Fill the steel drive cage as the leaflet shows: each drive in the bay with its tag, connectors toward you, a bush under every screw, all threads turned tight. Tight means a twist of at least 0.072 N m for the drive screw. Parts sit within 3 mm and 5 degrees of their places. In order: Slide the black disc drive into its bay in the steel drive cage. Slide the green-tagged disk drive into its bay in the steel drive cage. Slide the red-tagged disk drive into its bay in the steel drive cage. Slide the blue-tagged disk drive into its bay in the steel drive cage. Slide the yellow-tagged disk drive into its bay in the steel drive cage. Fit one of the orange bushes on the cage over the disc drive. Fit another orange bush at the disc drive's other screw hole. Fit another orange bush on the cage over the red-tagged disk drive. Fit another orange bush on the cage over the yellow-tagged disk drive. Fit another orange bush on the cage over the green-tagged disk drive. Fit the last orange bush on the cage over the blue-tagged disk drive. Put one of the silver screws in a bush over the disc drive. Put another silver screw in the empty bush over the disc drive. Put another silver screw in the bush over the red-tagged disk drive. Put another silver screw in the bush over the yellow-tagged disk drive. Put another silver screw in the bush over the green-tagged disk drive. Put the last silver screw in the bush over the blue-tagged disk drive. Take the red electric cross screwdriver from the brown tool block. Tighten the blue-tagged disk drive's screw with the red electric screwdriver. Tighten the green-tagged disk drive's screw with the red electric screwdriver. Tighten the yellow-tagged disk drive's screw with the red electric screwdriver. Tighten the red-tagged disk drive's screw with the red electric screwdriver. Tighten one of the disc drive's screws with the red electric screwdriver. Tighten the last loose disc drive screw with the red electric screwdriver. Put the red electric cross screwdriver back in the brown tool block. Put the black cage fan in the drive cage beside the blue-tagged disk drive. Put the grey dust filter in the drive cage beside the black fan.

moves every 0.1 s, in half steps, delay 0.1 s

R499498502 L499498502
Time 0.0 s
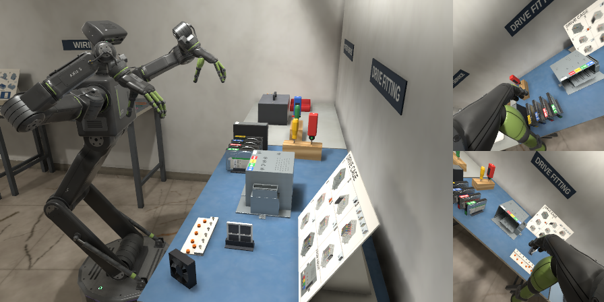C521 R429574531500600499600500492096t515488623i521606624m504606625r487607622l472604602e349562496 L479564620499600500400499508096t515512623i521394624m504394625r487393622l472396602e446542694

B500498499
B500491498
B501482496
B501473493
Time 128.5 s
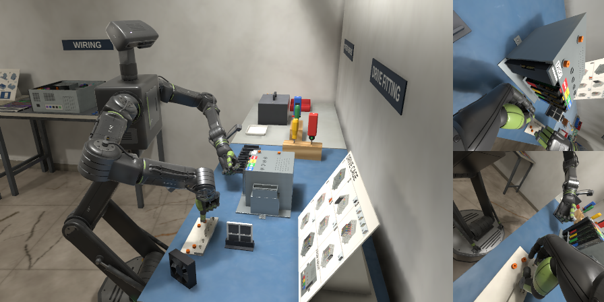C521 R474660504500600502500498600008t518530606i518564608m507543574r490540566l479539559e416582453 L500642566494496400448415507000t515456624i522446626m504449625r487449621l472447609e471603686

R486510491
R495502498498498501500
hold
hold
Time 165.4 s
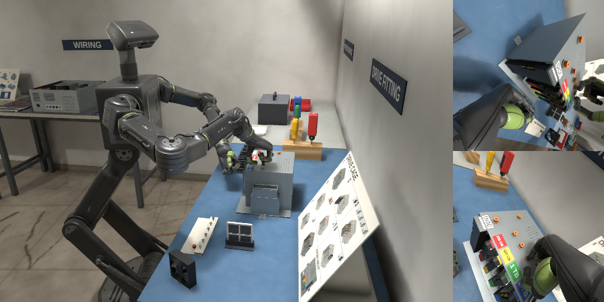C521 R526628543500600501595499530006t517531606i518562607m506543574r490540566l478539559e458588473 L500642567494496400448415507000t515456624i521446626m504449625r487449621l472447609e471603686

R496482502
Ri500499500
hold
hold
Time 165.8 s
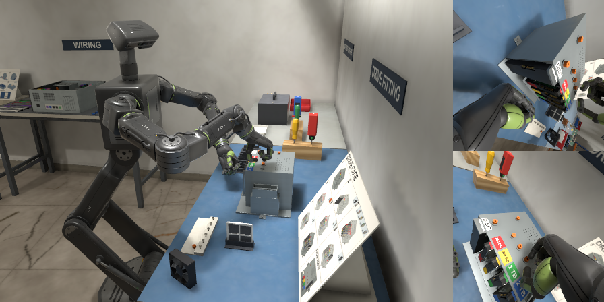C521 R526626543500600501595499530007t517531606i518564608m506543574r490540566l478539559e459588473 L500642567494496400448415507000t515456624i521446626m504449625r487449621l472447609e471603686

R496506502
R494514506
R494512506
R496504502
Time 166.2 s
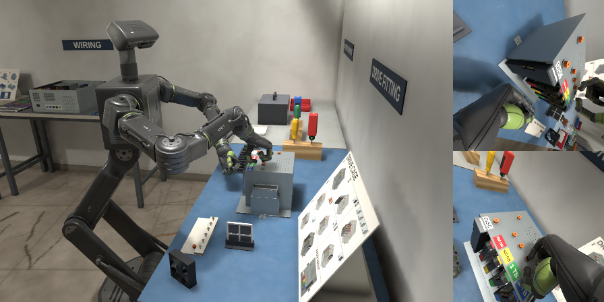C521 R525628544500600501595500530007t517531606i518563608m506543574r490540566l478539559e458589473 L500642567494496400448415507000t515456624i521446626m504449625r487449621l472447609e471603686

R499500498
R501500497
R503500496
R502500495i500501500 Li500502499
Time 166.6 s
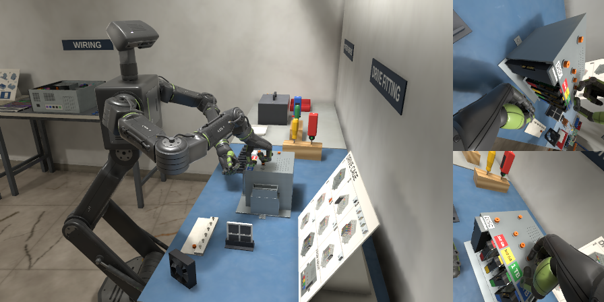C521 R526628543500600501595499530006t517531606i518562607m506543574r490540566l478539559e458589473 L500642567494496400448415507000t515456624i521446626m504449625r487449621l472447609e471603686

R501496497
R498492501
R499486503
R496482502
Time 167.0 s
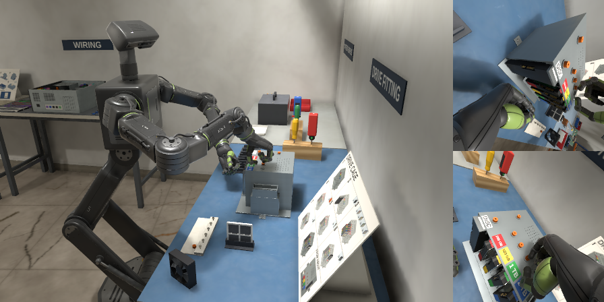C521 R526627543500600501595500530007t517531606i518563607m506543574r490540566l478539559e458588473 L500642567494496400448415507000t515456624i521446626m504449625r487449621l472447609e471603686

hold
R498494501 Li500503499
hold
hold
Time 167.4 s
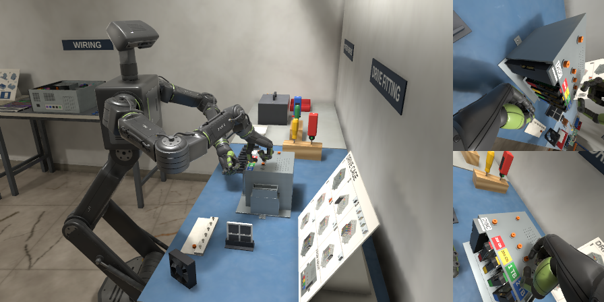C521 R526625543500600501595499530007t517531606i518563607m506543574r490540566l478539559e458588473 L500642567494496400448415507000t515456624i521446626m504449625r487449621l472447609e471603686

R495506503
R491514505
R493512504
R496504502
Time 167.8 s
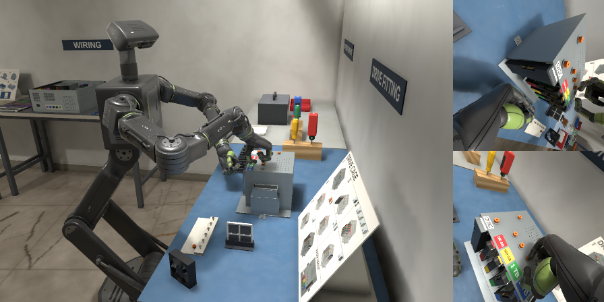C521 R525628543500600501595500530007t517531606i518563607m506543574r490540566l478539559e458589473 L500642567494496400448415507000t515456624i522446626m504449625r487449621l472447609e471603686

R500500500
R502500499
R504500498
R504498498
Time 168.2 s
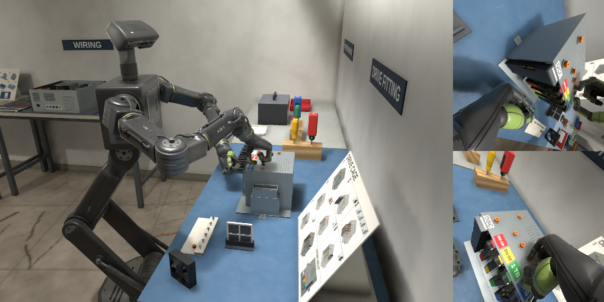C521 R526628543500600501595499530007t517531606i518563607m506543574r490540566l478539559e458589473 L500642567494496400448415507000t515456624i522446626m504449625r487449621l472447609e471603686

R501496497i499500501
R497490499
R496486502i499500501
R496484502i500500501
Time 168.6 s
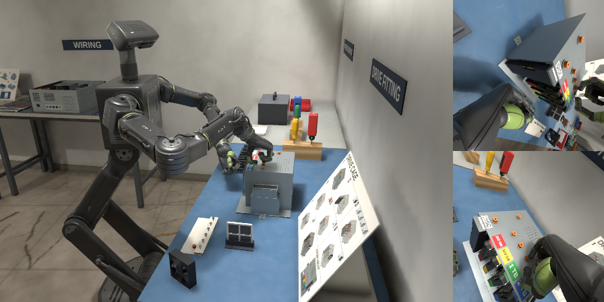C521 R526627543500600501595499530007t517531606i518563608m506543574r490540566l478539559e458589473 L500642567494496400448415507000t515456624i522446626m504449625r487449621l472447609e471603686

R498488501i500500499
R498494501i500500499
hold
hold
R510504506e508496507
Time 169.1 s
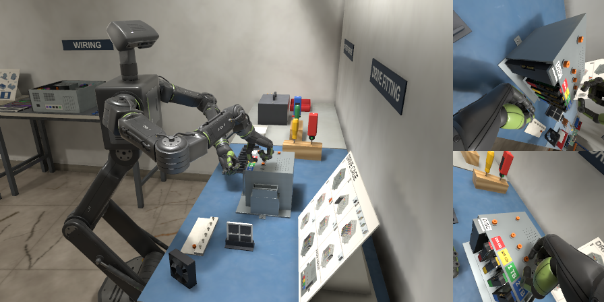C521 R526625543500600501595499530007t517531606i518563607m506543574r490540566l478539559e459588473 L500642567494496400448415507000t515456624i522446626m504449625r487449621l472447609e471603686

R520510512 Li499503499
R516514509
R506518506
R498512501
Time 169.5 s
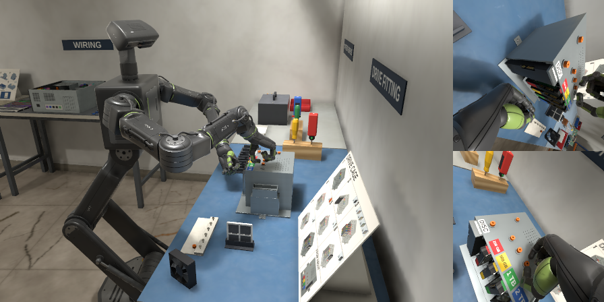C521 R529628544500600501595500530007t517531606i518563607m506543574r490540566l478539559e461588475 L500642567494496400448415507000t515456624i521446626m504449625r487449621l472447609e471603686

hold
hold
R498496501t500505500i500495500
hold
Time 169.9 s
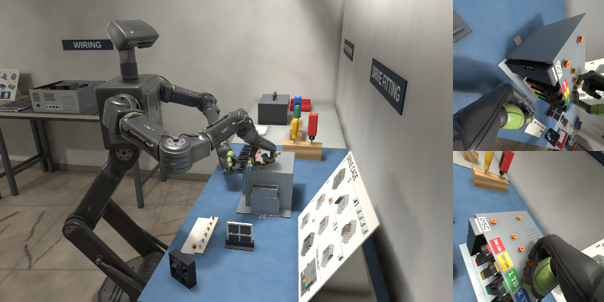C521 R529630544500600501595500530007t517531606i518563607m506543574r490540566l478539559e460589475 L500642567494496400448415507000t515456624i521446626m504449625r487449621l472447609e471603686

hold
Rt500501500i500495500
Rt500497500
Rt500498499i500499499
Rt501502498i501498498m500500498r500500498l500500498
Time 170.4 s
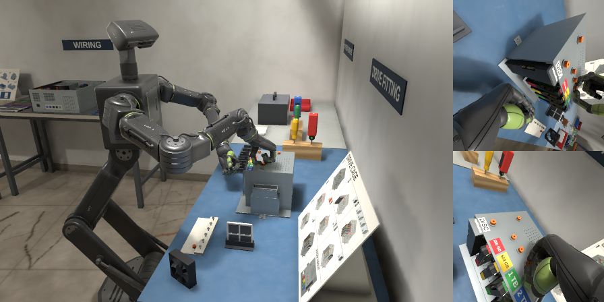C521 R530629545500600501595499530002t517533606i518558608m506543574r490540566l478539559e461589476 L500642567494496400448415507000t515456624i521446626m504449625r487449621l472447609e471603686

Ri501498498m500500497r500500497
Ri501497498m500500497l501500497
Rt500502499i500496498m500500497r500500497 Li500503499
Rm500500497r500500497l501501498
R498490501m500500497l500500498
